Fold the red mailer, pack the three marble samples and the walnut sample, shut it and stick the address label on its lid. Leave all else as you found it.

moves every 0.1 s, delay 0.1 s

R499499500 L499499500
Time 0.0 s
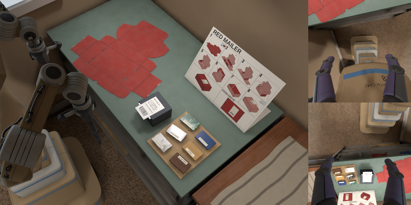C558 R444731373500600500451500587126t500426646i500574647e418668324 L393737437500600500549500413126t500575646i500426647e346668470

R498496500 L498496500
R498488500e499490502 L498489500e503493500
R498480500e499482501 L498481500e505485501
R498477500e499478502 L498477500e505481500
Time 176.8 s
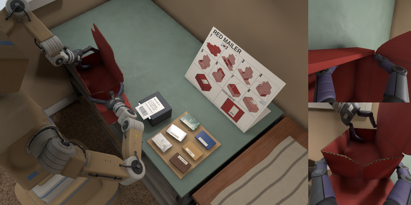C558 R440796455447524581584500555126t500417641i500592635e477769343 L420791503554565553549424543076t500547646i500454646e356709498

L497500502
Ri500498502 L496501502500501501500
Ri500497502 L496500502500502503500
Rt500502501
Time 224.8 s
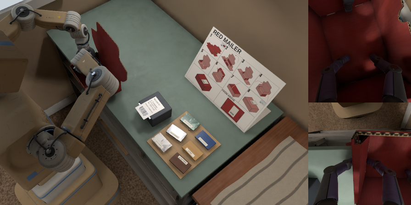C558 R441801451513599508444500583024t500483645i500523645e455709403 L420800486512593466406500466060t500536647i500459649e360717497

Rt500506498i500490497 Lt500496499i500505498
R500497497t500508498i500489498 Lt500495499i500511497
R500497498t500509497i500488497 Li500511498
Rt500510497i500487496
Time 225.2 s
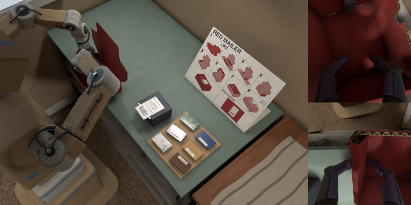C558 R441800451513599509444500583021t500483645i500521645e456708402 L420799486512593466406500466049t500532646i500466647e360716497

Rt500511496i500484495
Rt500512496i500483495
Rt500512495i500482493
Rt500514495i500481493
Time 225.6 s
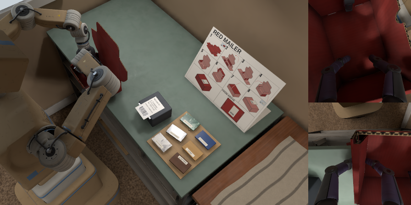C558 R441800451513599509444500583019t500485645i500520645e456708402 L420799486512593466406500466046t500531646i500469647e360716497

Rt500514494i500480492
Rt500515494i500479492
Rt500515493i500478491
Rt500515493i500478491
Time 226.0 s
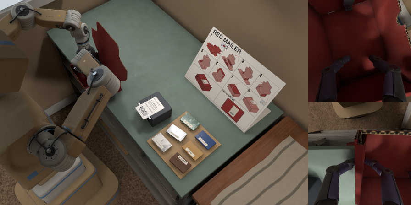C558 R441800451513599509444500583012t500488644i500516645e456708402 L420799486512593466406500466046t500531646i500469647e360716497

Rt500515493i500478490
R500499498t500514494i500480491
R501499497i500479491
Rt500515493i500477490
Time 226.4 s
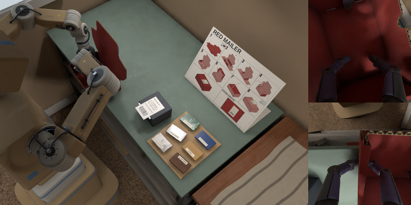C558 R441800450513599509444500583004t500492643i500512644e456708402 L420799486512593466406500466046t500531646i500469647e360716497

Rt500516492i500475488
Rt500518491i500474486
Rt500519490i500472485
Rt500520489i500471484 L500486498497499498500t500505500i500495500
L502464497491497496500
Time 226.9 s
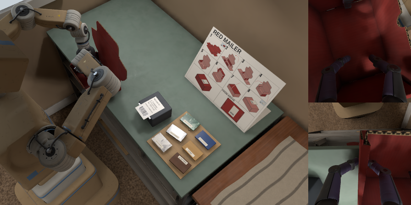C558 R441800450513599509444500583003t500493644i500512644e456708402 L420797486513593465406501466047t500532646i500469647e359715497

Rt500517491i500474487 L502453493482494491500
Rt500516492i500476488 L503455486472491486500
Rt500515493i500477489 L507472474467490484500
Rt500514493i500479490 L517492458469489485500
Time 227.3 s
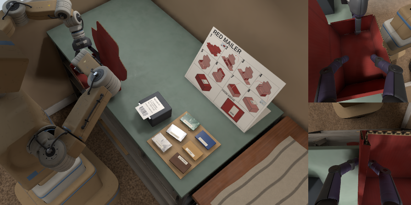C558 R441800450513599509444500583004t500492644i500512645e456708402 L422780481531575442410503456055t500536646i500465647e350715502

L525504447476490488500
Rt500513493i500480490 L530506444484493492500e501544493
Ri500480491 L528505453491496495500e512527490
Ri500481491 L521504465
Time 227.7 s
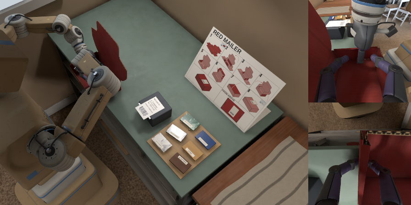C558 R441800450513599509444500583004t500492644i500512645e456708402 L433781459547550427416500446055t500536646i500464647e343735503

Rt500513494 L512504479498499499500
L505506490
L501508497
L499509498
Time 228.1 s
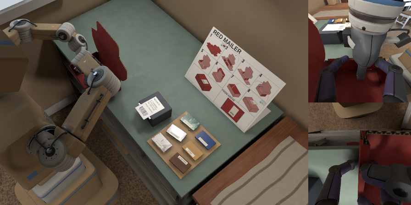C558 R441800450513599508444500583004t500492645i500513645e456708402 L438783452549547427417500444055t500536646i500464647e347740500

R499499499 L499510498
R500500498 L499512498i500499500
R500502498 L499515498
R500503499 L498517499
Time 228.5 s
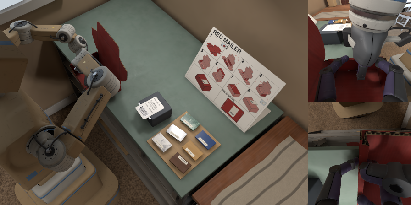C558 R441801450513599509444500583004t500493645i500513645e456709402 L438784452549545426417500445055t500537646i500465647e348742500

R500503499 L498517499
Li500498500
R500503499
L498517499t500499501
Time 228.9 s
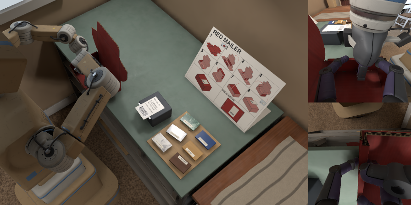C558 R441801450513599509444500583004t500493644i500513645e456709402 L438784452549544425417500445056t500537645i500465646e348742499

Li500498501
hold
hold
Lt500499501i500497501
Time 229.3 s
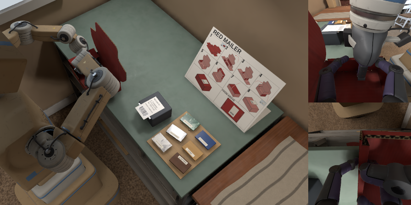C558 R441801450513599509444500583004t500493644i500513645e456709402 L438784452549544425416500445055t500537646i500465646e349742499

hold
hold
Rt500509496i500485494 Lt500499501
Rt500507497i500488496
Rt500505498i500491497
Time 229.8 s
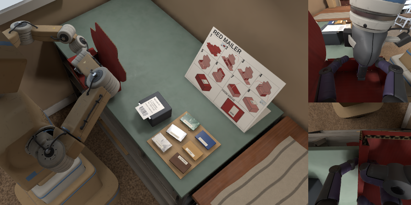C558 R441801450513599509444500583004t500493644i500513645e456709402 L438784452549544425416500445055t500537646i500465646e349742499

Rt500504498i500492497
Ri500493498 Li500496502
Rt500504498i500495498
Rt500504499i500496499
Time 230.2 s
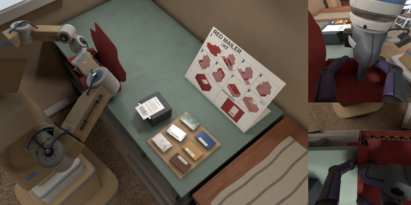C558 R441801450513599509444500583005t500492644i500513645e456709402 L438784452549544425416500445055t500537646i500465647e349742499

Rt500503499
hold
Ri500496499 L498517499
L497517500i500495500
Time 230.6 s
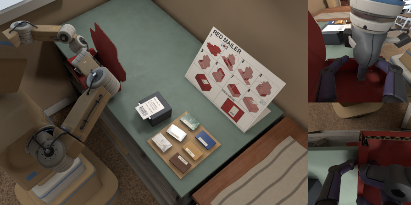C558 R441802450513599509444500583006t500491645i500513645e456710402 L438784452549544425416499445055t500537646i500465647e348742499

hold
L497518501
hold
hold
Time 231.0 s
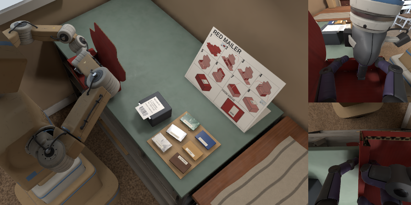C558 R441802450513599509444500583006t500491645i500513645e456710402 L438784452549544425416499445055t500537646i500464647e348742499

Li500495500
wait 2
R500500498t500501500i500498500
R500499498t500499500i500499500 Lt500499500
Rt500498500i500502500
R500498499t500496500i500504500
hold
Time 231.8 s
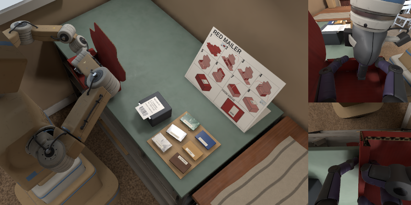C558 R441801450513599509444500583008t500490645i500515645e456709402 L438784452549544424416499446056t500537646i500464646e348742499

hold
R500499499t500495500
Rt500495501i500500501 Li500495501
Rt500495501i500500501 L497517500
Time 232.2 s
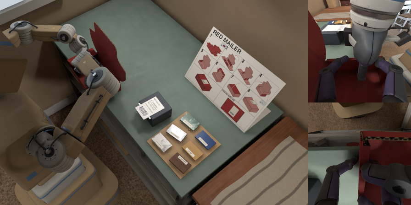C558 R441801450513599509444500583015t500486645i500518645e456709402 L438784452549544425416499445056t500537646i500464646e348742499

Rt500497501 L497512500
Ri500501500 L498507499
L499502498
Rt500499500 L499497498t500500501
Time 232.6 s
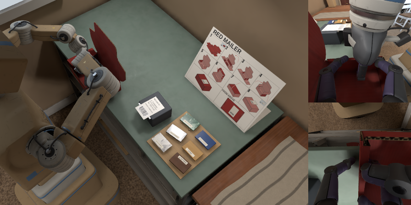C558 R441801450513599508444500583020t500481646i500518646e456709402 L438784452549545425416499445056t500536646i500464647e348742500

L499492499
L499489499t500501500
L499492498i500502499
Li500504499
